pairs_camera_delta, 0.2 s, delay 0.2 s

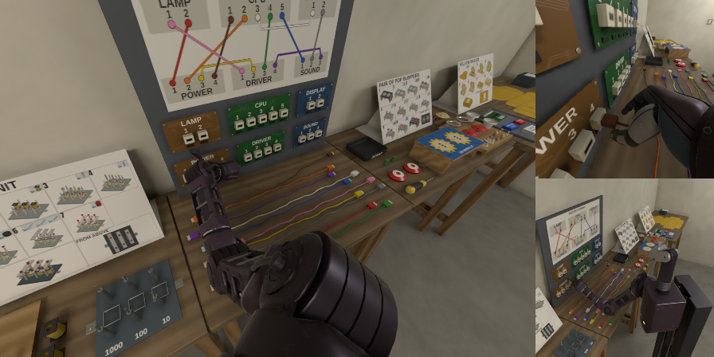R -148 -31 794, -25 13 96, 90 -32 28, 19, tips 14 18 104, 13 62 106, 5 37 57, -8 34 50, -18 34 46. Base. Head -65 43. Camera 1495, 0 -73 -68

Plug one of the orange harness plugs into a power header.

position x=+15 y=+9 z=-24 rotation rx=+0.0 ry=+0.1 rz=+0.0 grip=-2 thumb thumb_x=-1 thumb_y=+1 thumb_z=+0 index index_x=+0 index_y=-2 index_z=+0 middle middle_x=+0 middle_y=-1 middle_z=+4 ring ring_x=+0 ring_y=+0 ring_z=+5 little little_x=+0 little_y=-1 little_z=+4 | base forward=+0 left=+0 turn_left=+0.0 | head pan=+0.1 tilt=+0.0
